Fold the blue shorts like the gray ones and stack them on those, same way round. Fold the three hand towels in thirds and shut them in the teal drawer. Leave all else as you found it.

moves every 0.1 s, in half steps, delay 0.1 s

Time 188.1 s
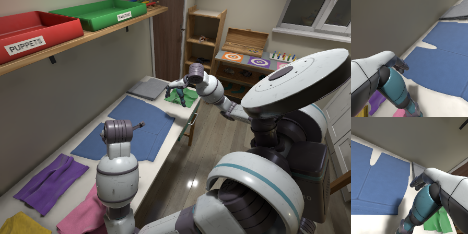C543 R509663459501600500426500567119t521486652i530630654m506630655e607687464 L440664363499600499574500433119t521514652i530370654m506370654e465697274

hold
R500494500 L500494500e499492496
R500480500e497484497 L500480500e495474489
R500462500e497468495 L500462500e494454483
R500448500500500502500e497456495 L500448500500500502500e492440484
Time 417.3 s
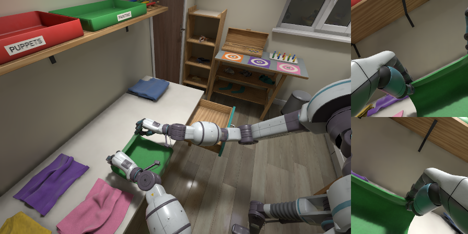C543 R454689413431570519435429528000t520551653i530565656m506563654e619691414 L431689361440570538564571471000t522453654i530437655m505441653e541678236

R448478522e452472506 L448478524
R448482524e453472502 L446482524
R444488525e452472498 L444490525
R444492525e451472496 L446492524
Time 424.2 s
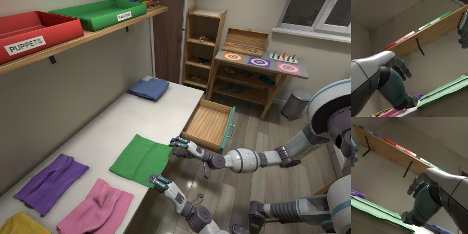C543 R509701388410533529470406514055t521520653i530596654m506596654e678708390 L487700336418532548530595487056t521480653i530404654m506403654e604700213

R515544494505500513500 L515544494505500513500
R511548495505500511500 L512548497505500511500
R505532497504500507500 L504534499504500507500
hold
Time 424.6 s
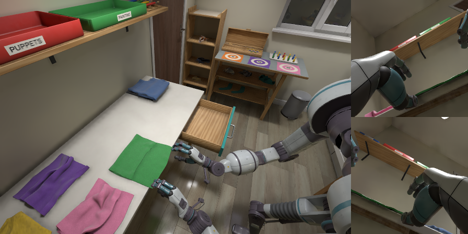C543 R512709387408524530478403510056t521520653i530596654m506596654e677707397 L489708335416524549522597490056t521480653i530404654m506403654e600699212

R500502500
L502500500
hold
hold
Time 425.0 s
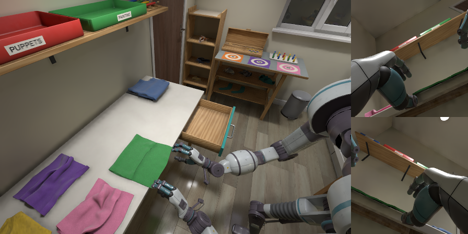C543 R512709387408524530478403510056t521520653i530596654m506596654e677707397 L489708335416524549522597490056t521480653i530404654m506403654e600699212

R498512507500500502500 L498514507500500502500
R495524514501500504500 L494526516501500504500
R489534523503500505500 L490538525501500506500
R482534527504500507500 L483540529504500507500e475514541
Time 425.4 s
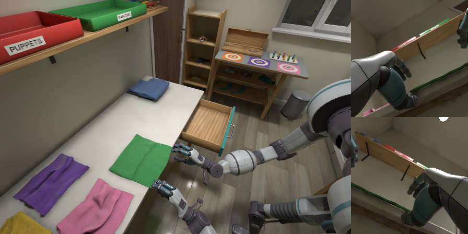C543 R511713389407521530481402509056t521520653i530596654m506596654e675706400 L488712338415521549520598491056t521480653i530404654m506403654e597700215

R474530527503500505500 L478534526504500507500e475512541
R469520522501500506500 L472522521e474508536
R460508521 L467510517500500502500e472502528
R457506517 L465506515e473502525
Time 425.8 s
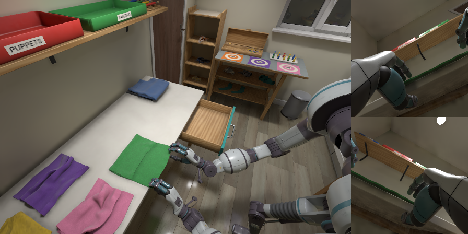C543 R505717395406517530485401507056t521520653i530596654m506596654e666705403 L482717343415517549516599493056t521480653i530404654m506403654e591702223

R462506514 L470506514e480502520
R478510510 L480508509e487502514
R491506504 L491506504e493502506
Le499500502
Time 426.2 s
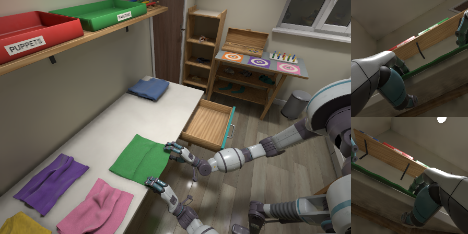C543 R499719397406517530485401507056t521520653i530596654m506596654e661706403 L478719345415517549516599493056t521480653i530404654m506403654e588702227

hold
hold
hold
R500502502
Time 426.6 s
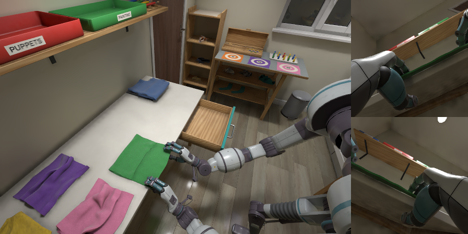C543 R499719397406517530484401507056t521520653i530596654m506596654e661705403 L478719345415517549516598493056t521480653i530404654m506403654e588702227

R500502500 L500500500
R500504500 L500502500
hold
R500504500
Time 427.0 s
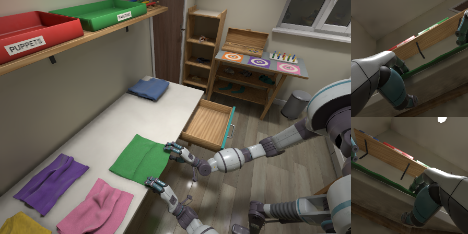C543 R499719397406517530484401507056t521520653i530596654m506596654e661705403 L478719345415517549516598493056t521480653i530404654m506403654e588702227

R500504500
R500504500 L500502500
R500502500
R500504500 L500502500
